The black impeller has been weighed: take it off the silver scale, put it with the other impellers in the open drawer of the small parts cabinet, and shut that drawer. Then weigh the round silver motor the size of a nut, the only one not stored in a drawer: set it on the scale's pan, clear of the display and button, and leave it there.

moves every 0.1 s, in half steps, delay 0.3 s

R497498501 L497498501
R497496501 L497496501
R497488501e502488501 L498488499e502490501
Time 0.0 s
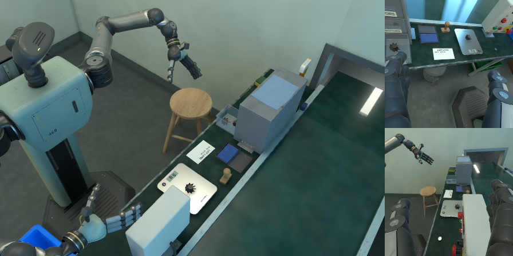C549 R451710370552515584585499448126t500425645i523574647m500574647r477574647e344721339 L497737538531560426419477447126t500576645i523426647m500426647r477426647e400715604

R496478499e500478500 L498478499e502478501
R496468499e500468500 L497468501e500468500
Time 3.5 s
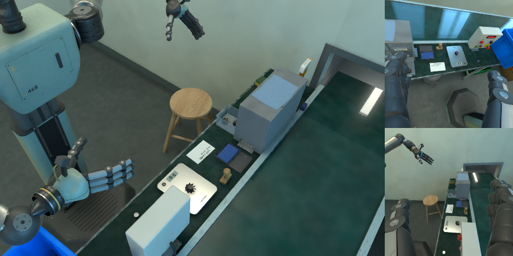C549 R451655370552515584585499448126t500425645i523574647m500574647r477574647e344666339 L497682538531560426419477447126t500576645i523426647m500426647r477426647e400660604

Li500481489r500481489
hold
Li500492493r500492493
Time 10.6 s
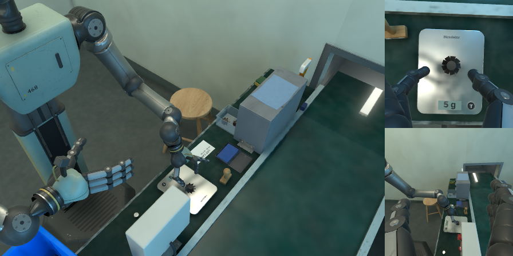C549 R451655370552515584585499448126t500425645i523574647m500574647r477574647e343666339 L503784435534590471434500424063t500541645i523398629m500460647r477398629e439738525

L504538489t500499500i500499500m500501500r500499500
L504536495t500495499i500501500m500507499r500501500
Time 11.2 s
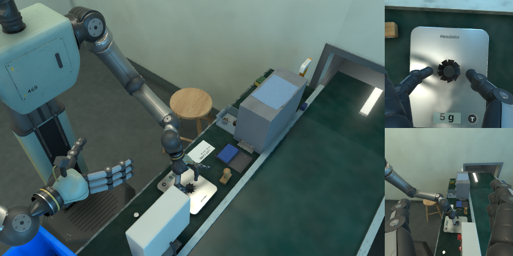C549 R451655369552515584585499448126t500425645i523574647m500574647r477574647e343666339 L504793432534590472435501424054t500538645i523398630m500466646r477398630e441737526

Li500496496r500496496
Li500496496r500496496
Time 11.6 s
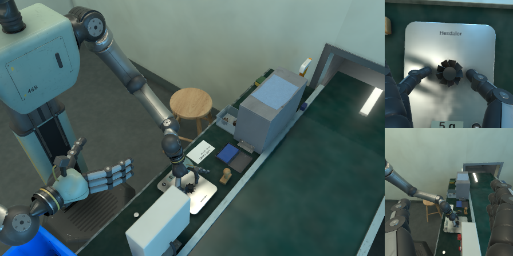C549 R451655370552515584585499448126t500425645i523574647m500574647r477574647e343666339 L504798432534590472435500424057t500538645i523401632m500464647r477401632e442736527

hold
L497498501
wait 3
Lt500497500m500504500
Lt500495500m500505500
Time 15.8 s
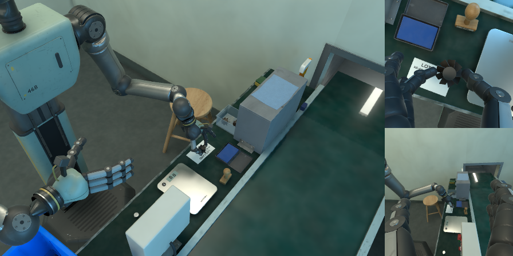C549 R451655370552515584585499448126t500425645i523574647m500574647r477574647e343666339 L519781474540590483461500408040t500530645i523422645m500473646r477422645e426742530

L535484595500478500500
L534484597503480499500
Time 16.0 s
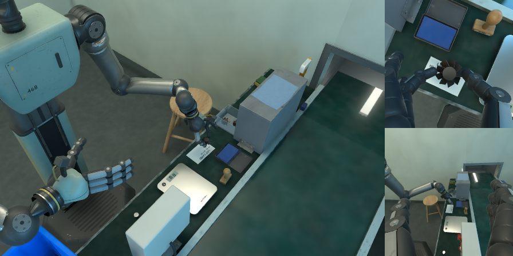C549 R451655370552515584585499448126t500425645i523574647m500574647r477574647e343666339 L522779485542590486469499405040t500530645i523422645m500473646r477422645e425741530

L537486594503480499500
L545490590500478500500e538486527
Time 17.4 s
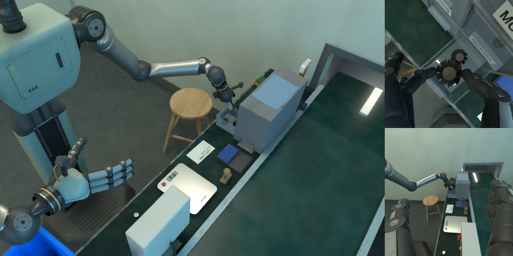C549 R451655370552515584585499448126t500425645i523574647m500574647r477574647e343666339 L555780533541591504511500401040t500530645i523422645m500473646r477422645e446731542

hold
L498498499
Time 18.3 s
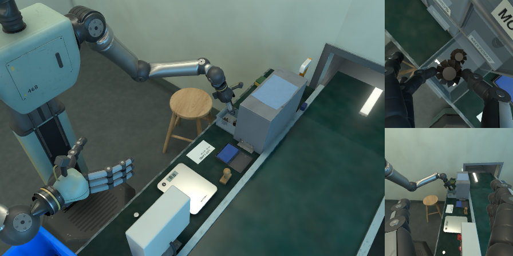C549 R451655370552515584585499448126t500425645i523574647m500574647r477574647e343666339 L554780533541591504511500401040t500530645i523422645m500473646r477422645e446731542

L514532496
L509536499500500500500
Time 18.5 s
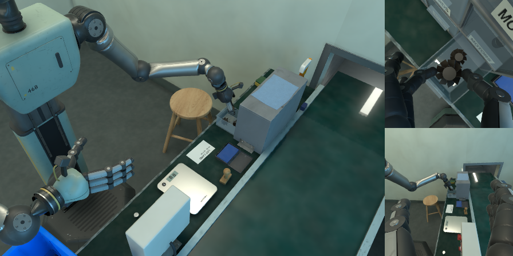C549 R451655370552515584585499448126t500425645i523574647m500574647r477574647e343666339 L554780533541591504511500401040t500530645i523422645m500473646r477422645e446731542

L503536499
L498532499
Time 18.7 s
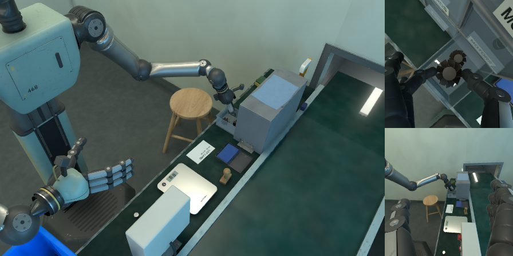C549 R451655370552515584585499448126t500425645i523574647m500574647r477574647e343666339 L556783532541591504511500401040t500530645i523422645m500473646r477422645e448730543

L496526501
L497518501
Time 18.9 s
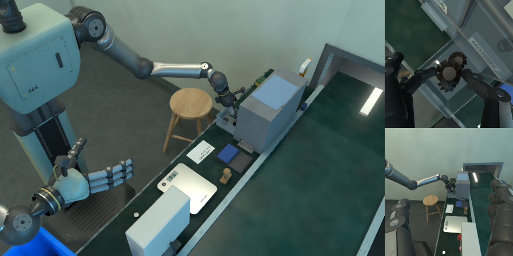C549 R451655370552515584585499448126t500425645i523574647m500574647r477574647e343666339 L557787532541591504511500401040t500530645i523422645m500473646r477422645e449729544

L498514499
L498512499
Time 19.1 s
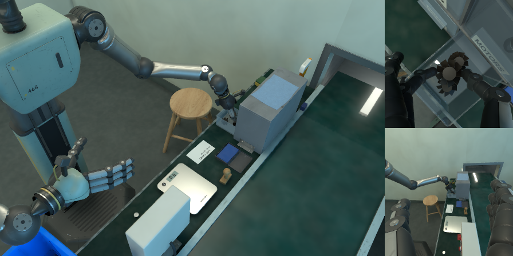C549 R451655370552515584585499448126t500425645i523574647m500574647r477574647e343666339 L558791532541591504511500401040t500530645i523422645m500473646r477422645e449729545

L497506501
hold
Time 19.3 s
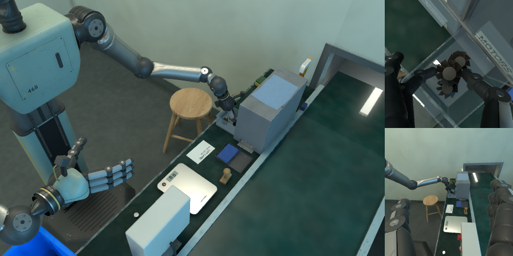C549 R451655370552515584585499448126t500425645i523574647m500574647r477574647e343666339 L558794532541591504511500401040t500530645i523422645m500473646r477422645e449729545

hold
hold
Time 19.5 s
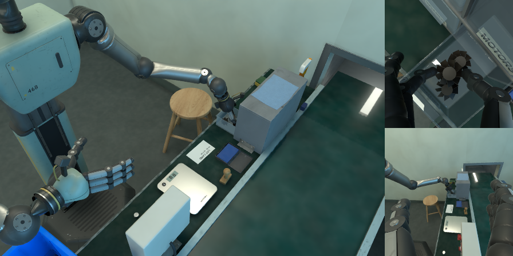C549 R451655370552515584585499448126t500425645i523574647m500574647r477574647e343666339 L557795532541591504511500401040t500530645i523422645m500473646r477422645e449729545

Lt500493498m500509498
L498498499t500498500m500503500
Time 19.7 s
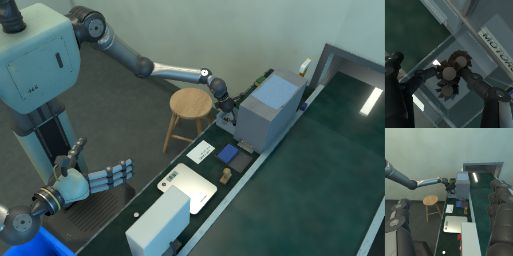C549 R451655370552515584585499448126t500425645i523574647m500574647r477574647e343666339 L557796532541591504511500401040t500530645i523422645m500473646r477422645e449729545

Lt500501500m500499500
hold
Lt500501500
L497494501t500501500m500499500
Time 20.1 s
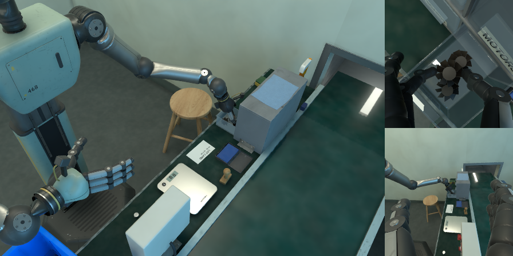C549 R451655370552515584585499448126t500425645i523574647m500574647r477574647e343666339 L557796532541591504511500401040t500530645i523422645m500472646r477422645e449729545

L497480501t500503500m500497500
L498462499t500506500i500492496m500494500r500492496
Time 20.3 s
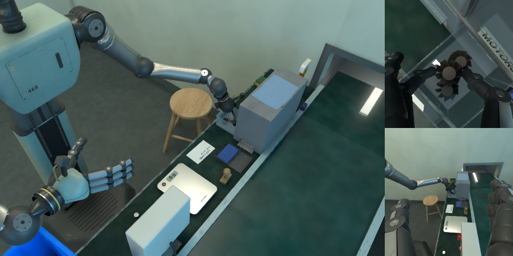C549 R451655370552515584585499448126t500425645i523574647m500574647r477574647e343666339 L558796532541591504511500401043t500531645i523422645m500471646r477422645e449729545

L498444499t500505500i500484491r500484491e506498496
L496436501500502500500t500503500i500483490r500483490e504500493
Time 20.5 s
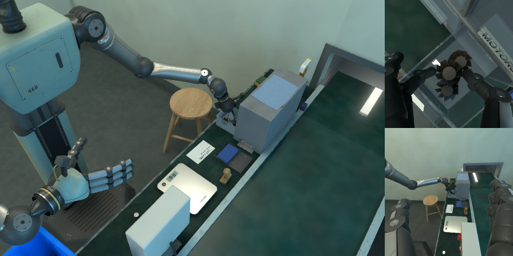C549 R451655370552515584585499448126t500425645i523574647m500574647r477574647e343666339 L558795532541591504511500401043t500532645i523422645m500471646r477422645e449729545

L485442508498510493500i500484490r500484490e485508501
L472458514496518486500i500490492r500490492e461514517
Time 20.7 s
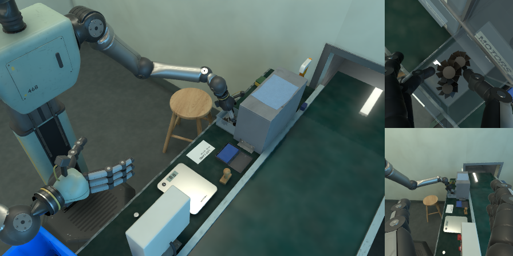C549 R451655370552515584585499448126t500425645i523574647m500574647r477574647e343666339 L558792532541591504511500401047t500534645i523421644m500469646r477421644e448729545

L464476522495524482500i500493494r500493494
L460492525494526479500
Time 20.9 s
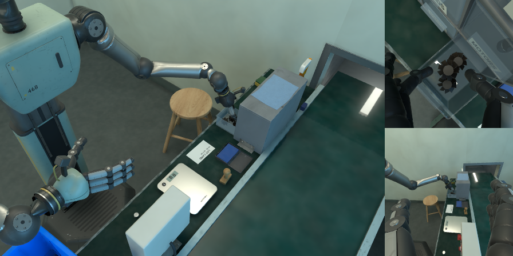C549 R451655370552515584585499448126t500425645i523574647m500574647r477574647e343666339 L557785532541591504510500401053t500536645i523409638m500466646r477409638e448729544

L460500525493528477500i500497498r500497498
L461502523493528477500
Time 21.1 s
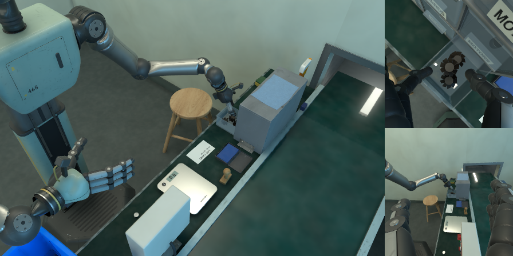C549 R451655370552515584585499448126t500425645i523574647m500574647r477574647e343666339 L555780533546589500503498400053t500536645i523402633m500465646r477402633e444731546

L461502523494528479500
L460504525495528477500
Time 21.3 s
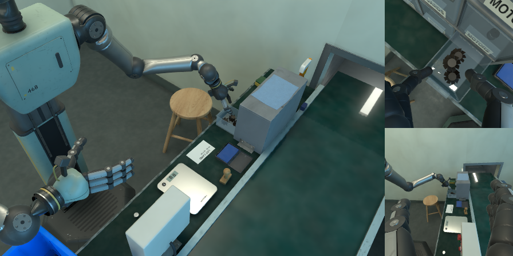C549 R451655370552515584585499448126t500425645i523574647m500574647r477574647e343666339 L551779536552585494494497400053t500536645i523399630m500465646r477399630e436732550

L463510524493528477500
L467516523493528477500
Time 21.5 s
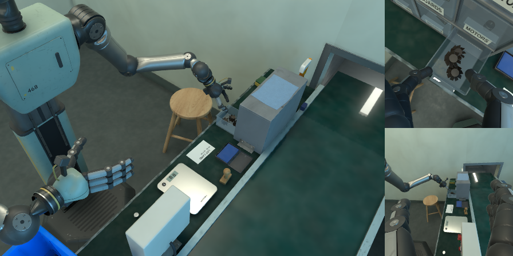C549 R451655370552515584585499448126t500425645i523574647m500574647r477574647e343666339 L547779538559580486483495402054t500536645i523397629m500465646r477397629e429733554

L472534522493528477500
L478548516495526477500
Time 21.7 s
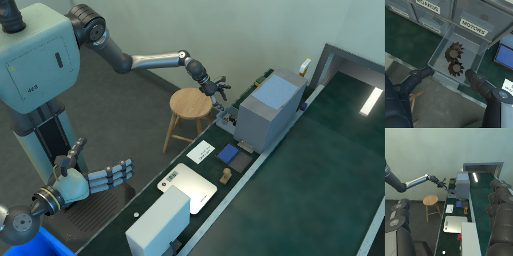C549 R451655370552515584585499448126t500425645i523574647m500574647r477574647e343666339 L543780541563574478472495404054t500536645i523397629m500465646r477397629e422733558

L491548508495522482500
L505540497496516486500
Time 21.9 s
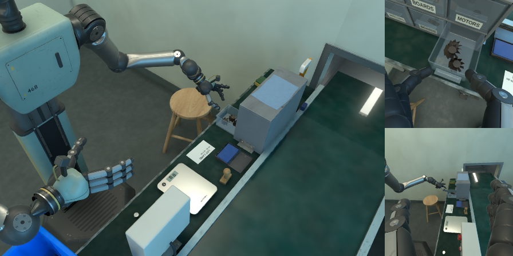C549 R451655370552515584585499448126t500425645i523574647m500574647r477574647e343666339 L539781543567568469462496408054t500536645i523397629m500465646r477397629e417732560

L519522485498508493500
L527508475499502497500
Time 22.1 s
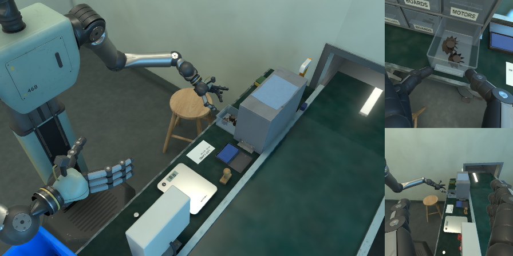C549 R451655370552515584585499448126t500425645i523574647m500574647r477574647e343666339 L537787545569561461452498412054t500536645i523397629m500465646r477397629e415732561

L538498468
L543498463500500500500
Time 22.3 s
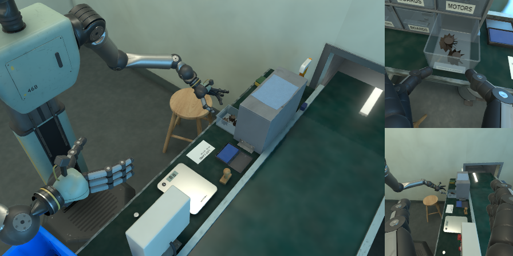C549 R451655370552515584585499448126t500425645i523574647m500574647r477574647e344666339 L537791545569557456446499416054t500536645i523398629m500465646r477397629e417732561

L549496459
L549496457
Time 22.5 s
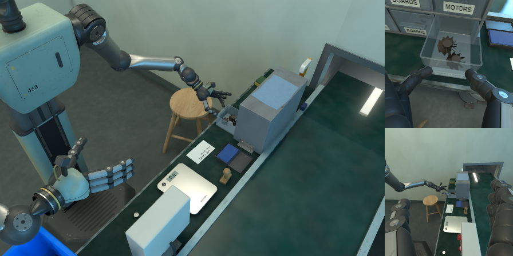C549 R451655370552515584585499448126t500425645i523574647m500574647r477574647e344666339 L541792542569556455445500416054t500536645i523398629m500465646r477397629e421732560

L551498458
L549498459
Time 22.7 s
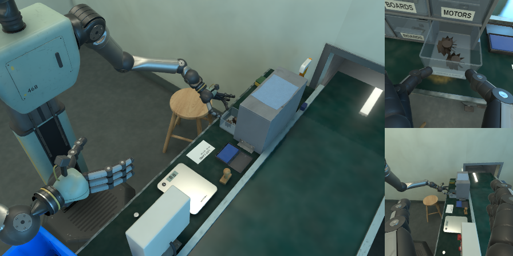C549 R451655370552515584585499448126t500425645i523574647m500574647r477574647e343666339 L546792538569556454445499416054t500536645i523398629m500465646r477397629e425732558

L543496465
L532496472
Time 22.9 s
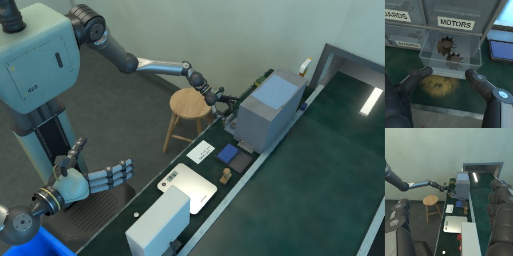C549 R451655370552515584585499448126t500425645i523574647m500574647r477574647e343666339 L551792533569556454445499416054t500536645i523398629m500465646r477397629e431732556

L519498481
L509498490t500501500
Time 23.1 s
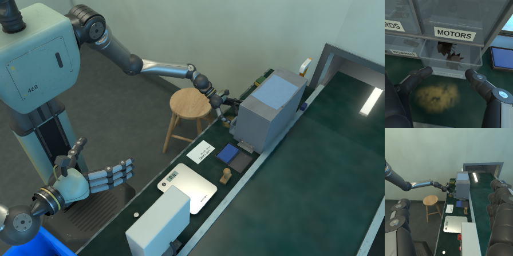C549 R451655370552515584585499448126t500425645i523574647m500574647r477574647e343666339 L557793528569556454445499416054t500536645i523398629m500465646r477397629e436731553

L508496494
L506496494
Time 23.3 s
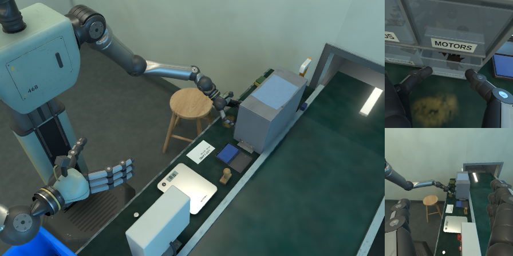C549 R451655370552515584585499448126t500425645i523574647m500574647r477574647e343666339 L561792525569556454445499416054t500536645i523398629m500465646r477397629e440731551

L503498497
hold
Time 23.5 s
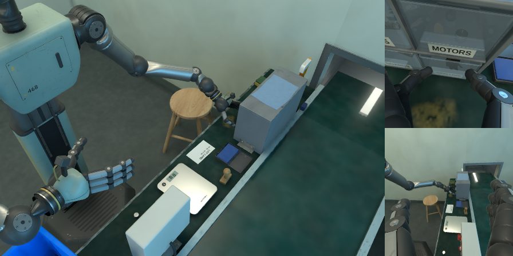C549 R451655370552515584585499448126t500425645i523574647m500574647r477574647e343666339 L563793524569556454445499416054t500536645i523398629m500465646r477397629e441730550

hold
hold
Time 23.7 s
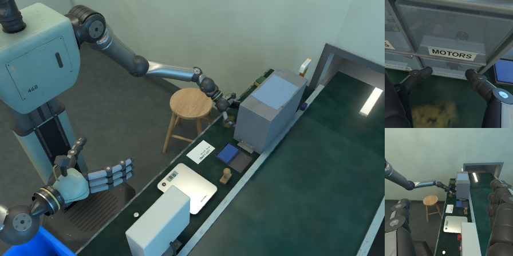C549 R451655370552515584585499448126t500425645i523574647m500574647r477574647e343666339 L563792523569556454445500416054t500537645i523398629m500465646r477397629e442730549

L484492503502500501500t500497500m500503500
L465484510504502501500t500495500m500505500
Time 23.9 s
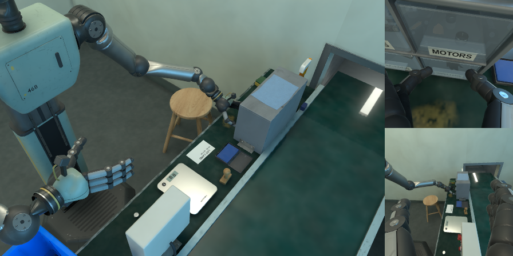C549 R451655370552515584585499448126t500425645i523574647m500574647r477574647e343666339 L564792523569556454445499417054t500537645i523398629m500465646r477397629e443730550

L443478515503506503500
L427472517505508504500t500495500m500505500e441504540
L415474502506510506500t500499500m500502500e436504536
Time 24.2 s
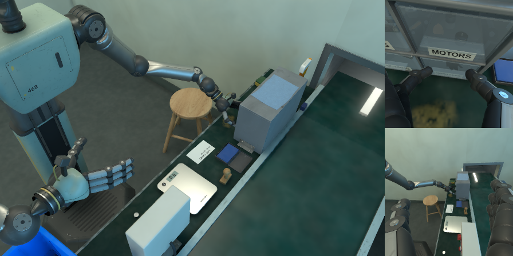C549 R451655370552515584585499448126t500425645i523574647m500574647r477574647e343666339 L563792524569557454445500417054t500537645i523398629m500465646r477397629e441730550

L414478481506512506500t500496500i500501501m500507499r500501501
L419486451506514506500t500498500i500500499m500501500r500500499
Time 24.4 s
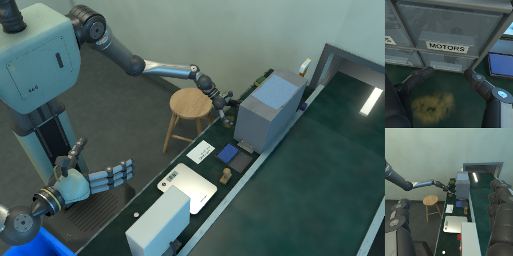C549 R451655370552515584585499448126t500425645i523574647m500574647r477574647e343666339 L557790525567558454443500418047t500534645i523398629m500469646r477397629e436731553

L426494428508514507500t500497500i500501500m500504500r500501500
L429498419508512507500t500499500i500499499m500498501r500499499
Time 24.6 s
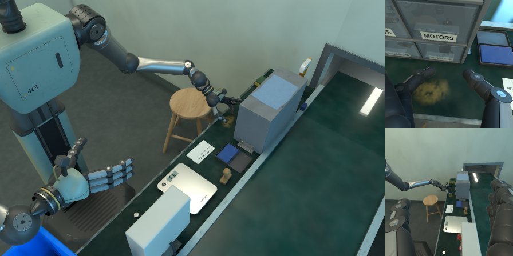C549 R451655370552515584585499448126t500425645i523574647m500574647r477574647e343666339 L548787526564561453440501420044t500532645i523398629m500471646r477397629e428732557

L430500417506512506500i500496496r500496496
L432498417506512506500i500496496m500498500r500496496
